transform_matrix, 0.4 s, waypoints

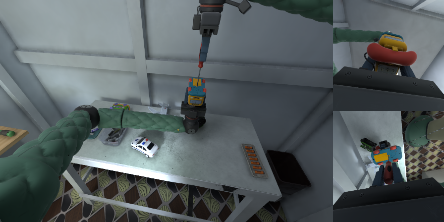R 630 -31 543, 0 1 -100, -100 1 0, 22. L 651 -28 395, -1 0 100, 0 100 0, 57. Base. Head 9 39. Camera 149 13 690, 76 13 -64, 16 -99 0
right matrix: -0.009 -1.000 0.004 0.630 -1.000 0.009 0.005 -0.031 -0.005 -0.003 -1.000 0.543; gripper: 0.022
left matrix: 1.000 -0.005 -0.007 0.651 0.005 1.000 0.001 -0.028 0.007 -0.001 1.000 0.395; gripper: 0.057
base: 0.000 0.000 0.000
head: 0.164 0.681

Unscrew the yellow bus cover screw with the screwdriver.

right matrix: 0.782 -0.623 0.007 0.631 -0.623 -0.782 0.007 -0.030 0.001 -0.010 -1.000 0.541; gripper: 0.000
left matrix: 1.000 -0.005 -0.003 0.651 0.005 1.000 -0.001 -0.027 0.003 0.001 1.000 0.398; gripper: 0.047
